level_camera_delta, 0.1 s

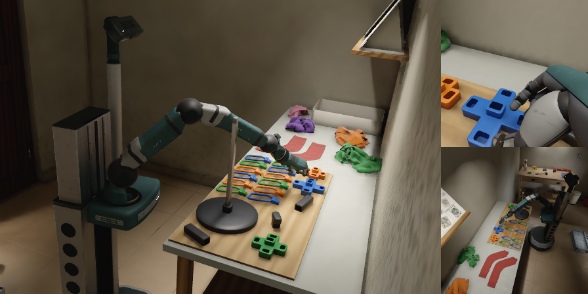R 394 779 1617, 23 82 53, 92 -1 -38, 25, tips 16 19 124, 16 74 125, 6 44 74. Base. Camera 1727, 3 39 92, 100 -7 0

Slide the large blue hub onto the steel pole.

R548515514500500500506t500496500i500504500m500500501 B500500500
